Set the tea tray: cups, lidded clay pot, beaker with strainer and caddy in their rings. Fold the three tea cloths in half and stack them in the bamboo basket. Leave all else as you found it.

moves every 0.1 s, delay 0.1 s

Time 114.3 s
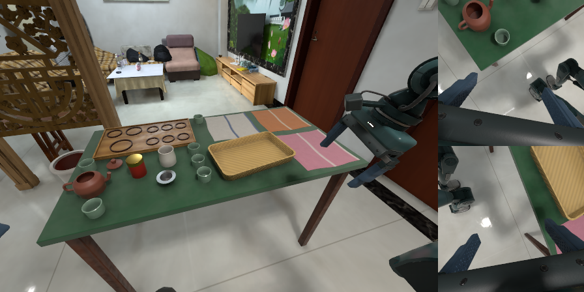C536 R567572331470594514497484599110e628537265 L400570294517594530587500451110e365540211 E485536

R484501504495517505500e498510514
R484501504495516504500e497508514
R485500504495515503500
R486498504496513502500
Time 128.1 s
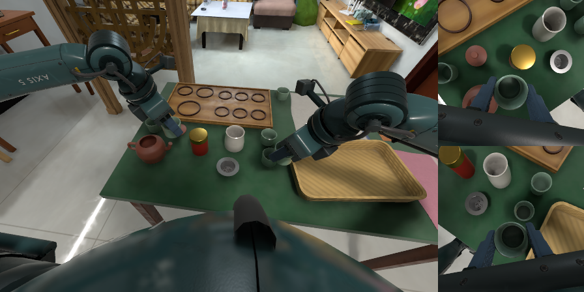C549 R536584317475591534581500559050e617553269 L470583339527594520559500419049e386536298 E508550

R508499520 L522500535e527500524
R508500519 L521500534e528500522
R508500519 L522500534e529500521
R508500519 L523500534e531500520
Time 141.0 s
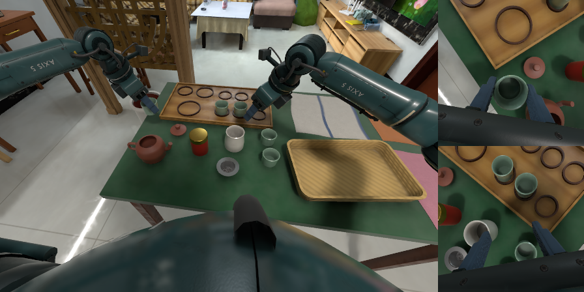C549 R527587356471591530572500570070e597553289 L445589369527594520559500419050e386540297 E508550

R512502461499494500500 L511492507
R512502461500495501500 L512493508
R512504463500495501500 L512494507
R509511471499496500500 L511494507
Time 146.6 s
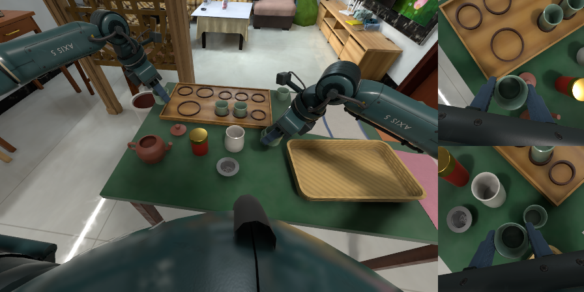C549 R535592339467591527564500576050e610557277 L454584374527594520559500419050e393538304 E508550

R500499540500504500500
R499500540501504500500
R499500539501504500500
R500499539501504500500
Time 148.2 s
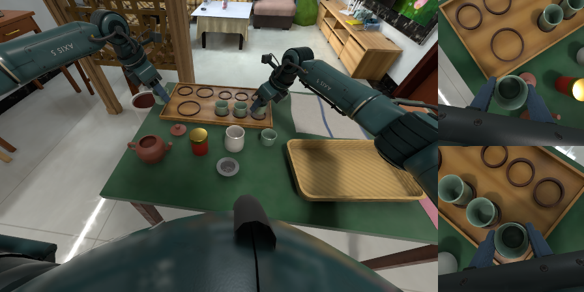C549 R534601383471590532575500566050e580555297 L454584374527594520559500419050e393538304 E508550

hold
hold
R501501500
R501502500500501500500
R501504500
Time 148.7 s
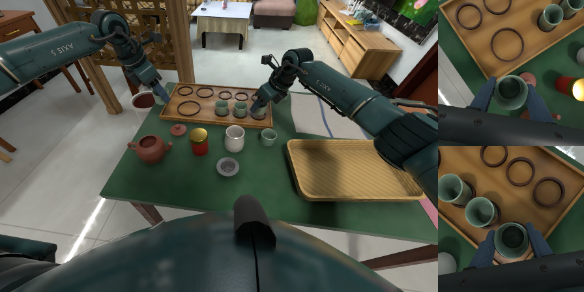C549 R535602383472590532575500566050e580556297 L454584374527594520559500419050e393538304 E508550

R500505499499500499500
R500506499
R500506500500500500500
R500506500
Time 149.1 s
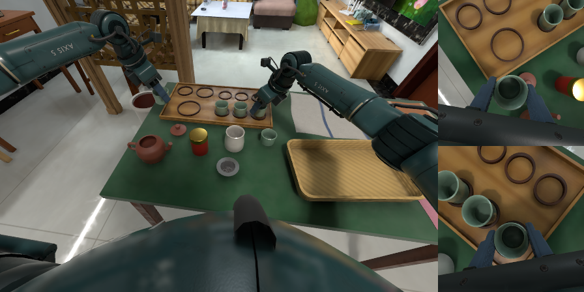C549 R535604383472591531575500566050e580556297 L454584374527594520559500419050e393538304 E508550

R500505500
hold
R500501500
R500501500
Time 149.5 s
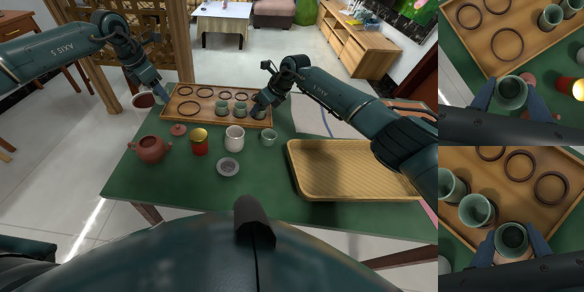C549 R535606383472591532575500566050e580557297 L454584374527594520559500419050e393538304 E508550

hold
hold
R500501500500500500515
hold
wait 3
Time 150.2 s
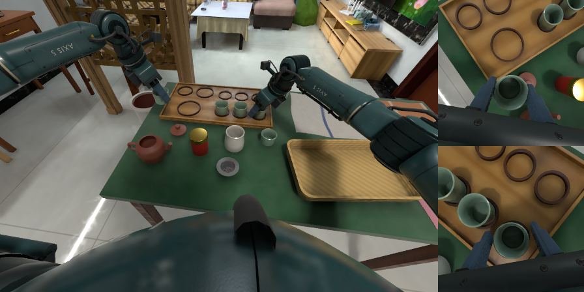C549 R535606383472591532575500566065e580557297 L454584374527594520559500419050e393538304 E508550

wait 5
R500497500500500500503
R500493500
R500486500
R500481500
R500476500
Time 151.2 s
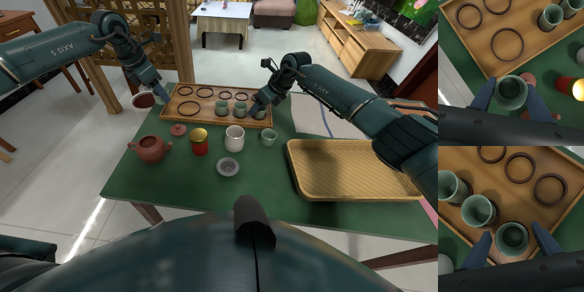C549 R535603383472591532575500566068e580556297 L454584374527594520559500419050e393538304 E508550

R501474498500501500500
R501474491500505500500
R503480482500509499500
R504488473500513499500
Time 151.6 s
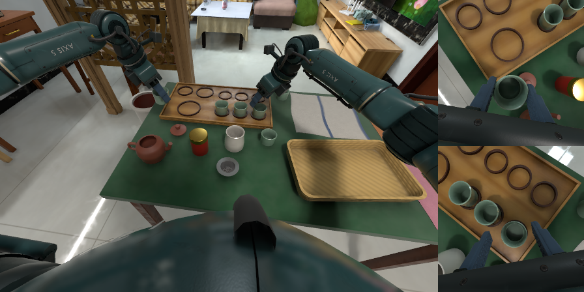C549 R535593381473591533577500564068e583552297 L454584374527594520559500419050e393538304 E508550

R505495467500516500500
R505499465500518501500
R505499465500517500500
R504500464499517500500
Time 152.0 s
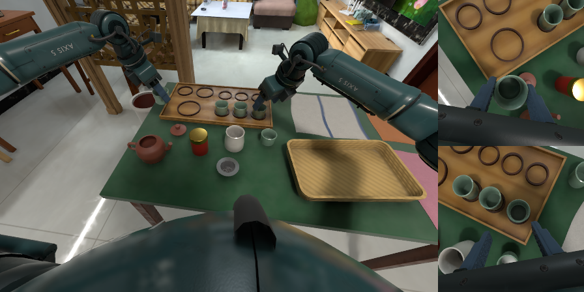C549 R537589369481590538589499545068e595552291 L454584374527594520559500419050e393538304 E508550

R504501466499517500500
R504508473500514500500
R503515480500509500500
R502516489499505500500
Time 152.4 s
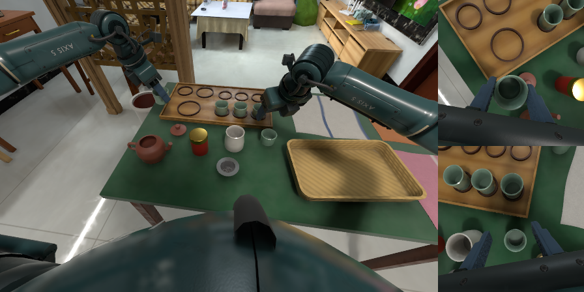C549 R538591354491590542598499522068e602555285 L454584374527594520559500419050e393538304 E508550

R500511497
R500506500
hold
R500500500
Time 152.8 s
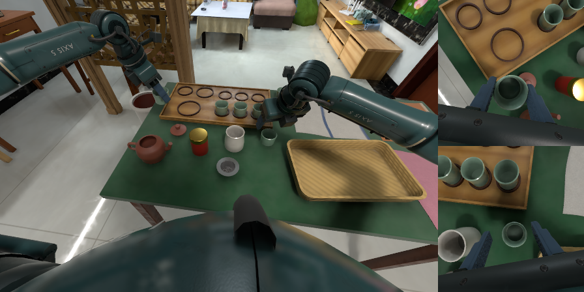C549 R539595352493591541598500519068e602557284 L454584374527594520559500419050e393538304 E508550

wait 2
R500502500
R500505500
R500510500
R499515500500499500500
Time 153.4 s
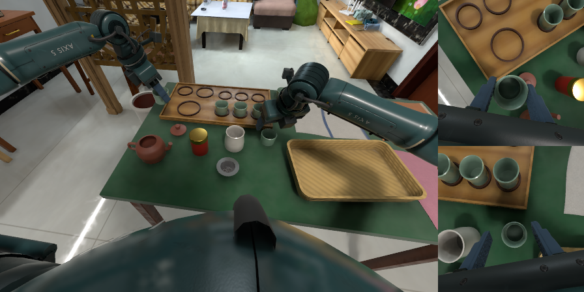C549 R539597352492591541598500519068e602557284 L454584374527594520559500419050e393538304 E508550

R499519500
R500521500
R500519500
R500517500500500501500
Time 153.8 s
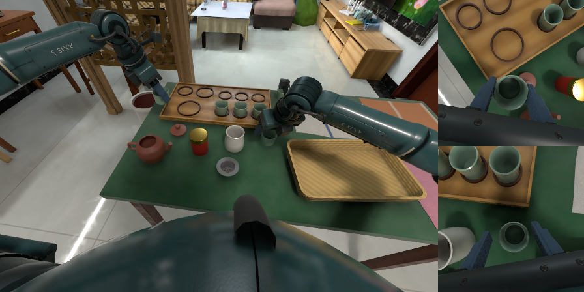C549 R539605352492591541598500520068e602560283 L454584374527594520559500419050e393538304 E508550

R499511500
R500507500
hold
R500501500
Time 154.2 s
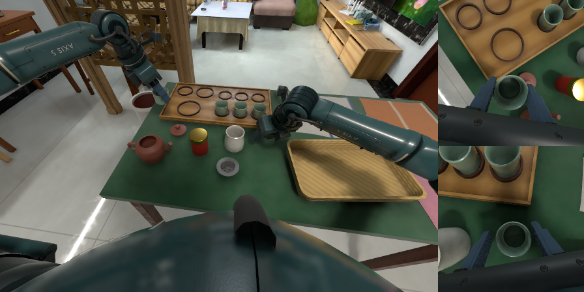C549 R538609352491591541598500520068e601563282 L454584374527594520559500419050e393538304 E508550

hold
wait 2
R500500500500500500497
hold
R500500500500500500497
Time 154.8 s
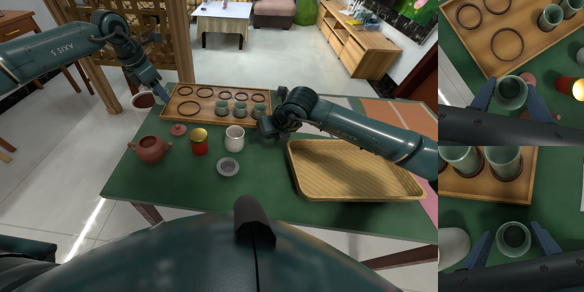C549 R538609352491591541598500520065e601563282 L454584374527594520559500419050e393538304 E508550

R500500500500500500497
R500500500500500500497
R500500500500500500497
R500500500500500500497
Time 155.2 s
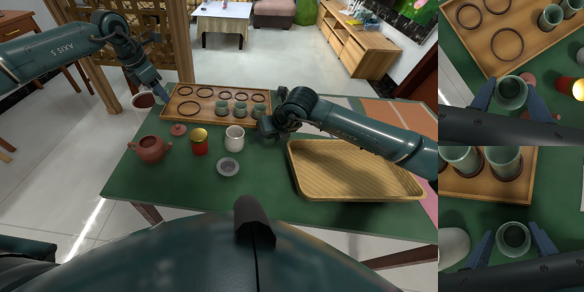C549 R538609352491591541598500520059e601563282 L454584374527594520559500419050e393538304 E508550

R500500500500500500497
R500500500500500500497
R500500500500500500497
R500500500500500500497
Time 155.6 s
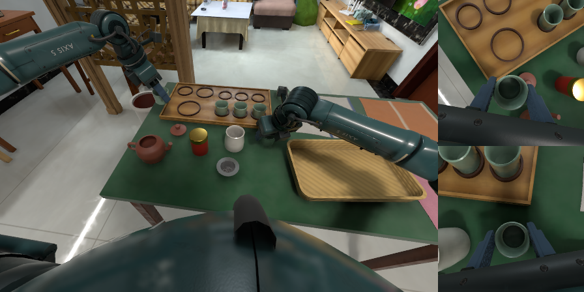C549 R538609352491591541598500520053e601563282 L454584374527594520559500419050e393538304 E508550

R500500500500500500497
R500500500500500500497
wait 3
R500496500
R500491500
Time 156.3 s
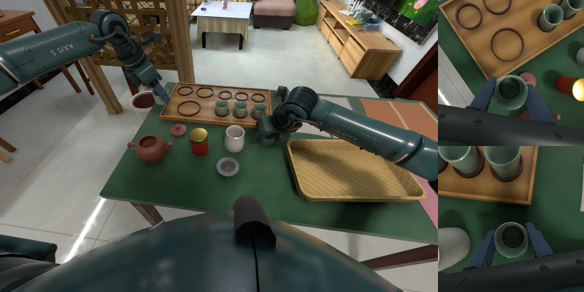C549 R538609352491591541598500520050e601563282 L454584374527594520559500419050e393538304 E508550

R500482501
R500474500
R501467500500499499500
R503465500500497499500
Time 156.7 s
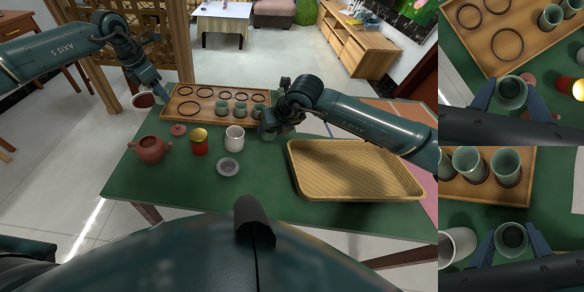C549 R538599352492591541598500520050e602558284 L454584374527594520559500419050e393538304 E508550

R505467499500492500500
R507472498500487500500
R508480498500486500500
R507486499500487500500
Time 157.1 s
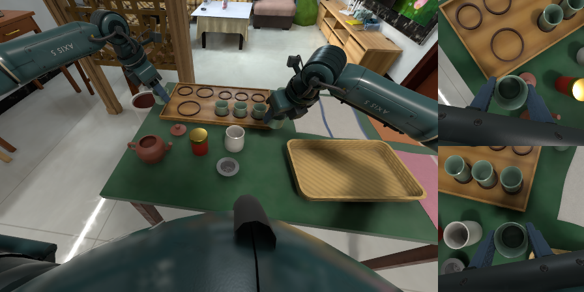C549 R541588352486591540594499533050e605554283 L454584374527594520559500419050e393538304 E508550

R505491499500491500500
R503494500500495500500
hold
R501499500500499500500
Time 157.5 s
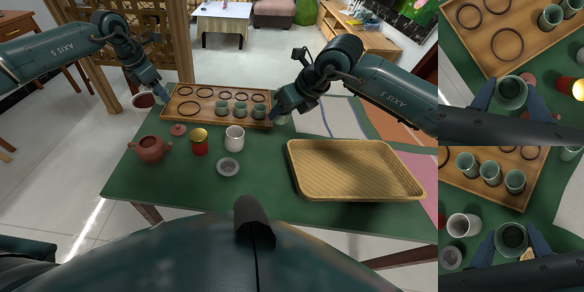C549 R543584351482591538590499544050e607552281 L454584374527594520559500419050e393538304 E508550

hold
hold
hold
B509500500
B524500501
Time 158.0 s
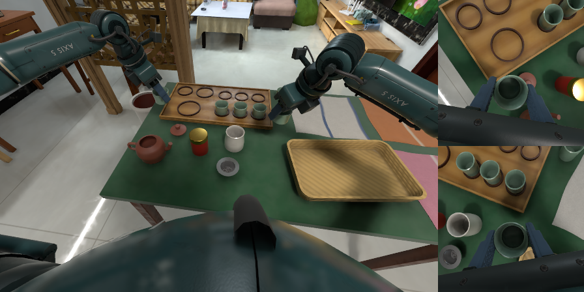C549 R543584351482591538590499544050e607552281 L454584374527594520559500419050e393538304 E508550

B540500502
B550501502
L500500501 B551501502
B543501502
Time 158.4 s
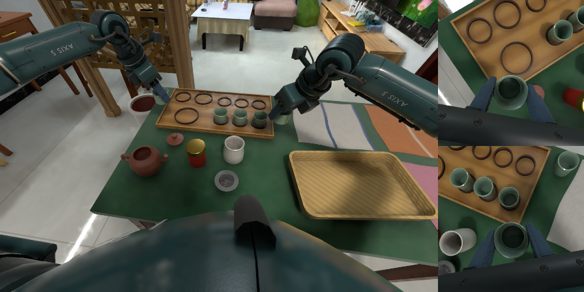C550 R543584359481591538589499545050e609552292 L454584381527594521560500420050e394538313 E508550

B529500501
hold
hold
hold
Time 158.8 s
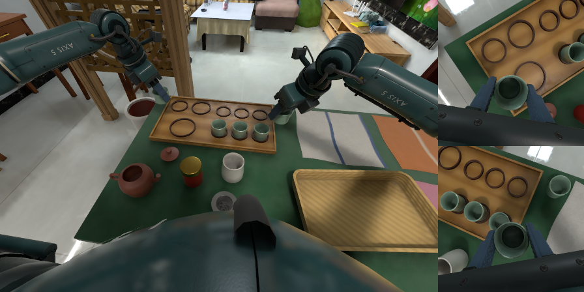C550 R544587351481591538589500545050e609554281 L455586372527594520560500420050e395540301 E508550

hold
hold
hold
L501500500
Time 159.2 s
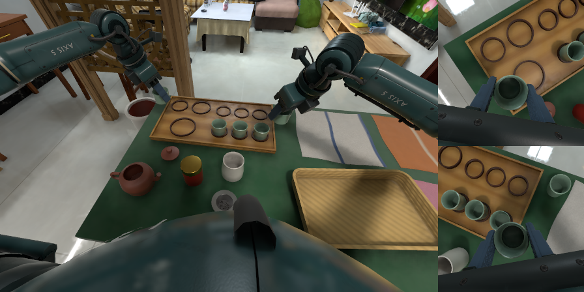C550 R544587351481591538589499545050e609554281 L455586372527594521560500420050e395541301 E508550

L504501501
L509501503
L517502505
L525503508
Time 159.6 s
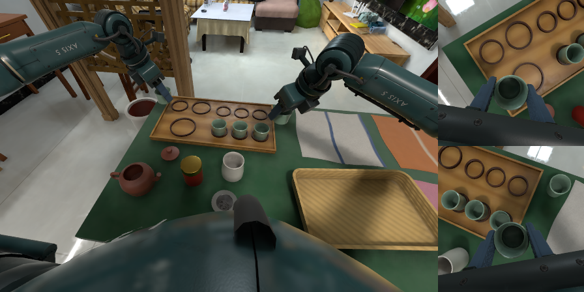C550 R544587351481591538589499545050e609554281 L458586373527594521560500420050e396541302 E508550

L532505510
L536506512
L538506512
L538505512
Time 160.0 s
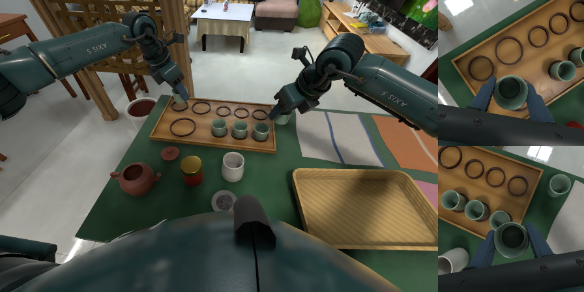C550 R544587351481591538589499545050e609554281 L472589378527594520560500420050e406541309 E508550

L537505511
L537505512
L537506512
L537506512501501500500
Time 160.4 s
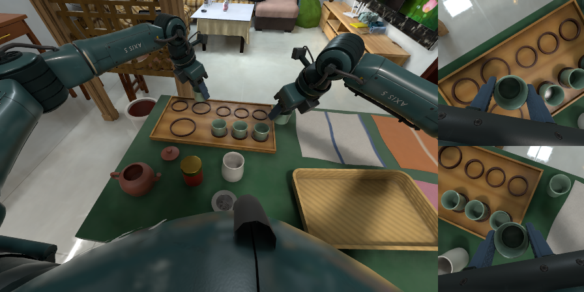C550 R544587351481591538589499545050e609554281 L488591383527594520560500420050e421542315 E508550

L534509510
L529513507
L521517503
L515519501
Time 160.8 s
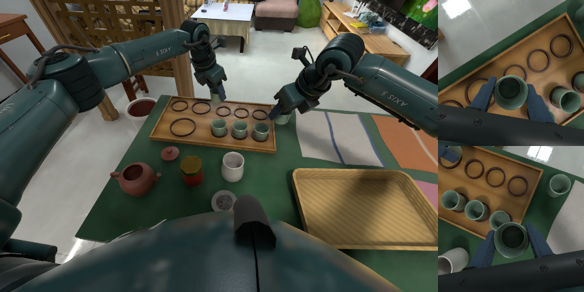C550 R544587351481591538589499545050e609554281 L501596386527594520559500420050e435544318 E508550

L510518500
L507516499
L505510499
L503507499
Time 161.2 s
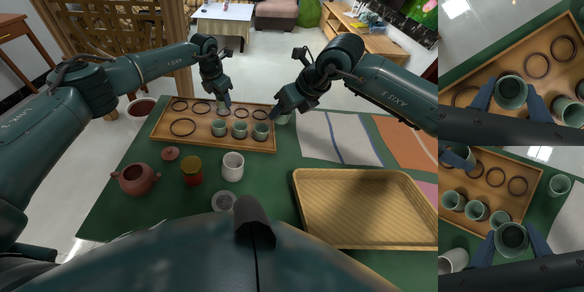C550 R544587351481591538589499545050e609554281 L505603386527594520559500420050e440547319 E508550

hold
L500501500
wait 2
L500500500
L500501500
L501503500
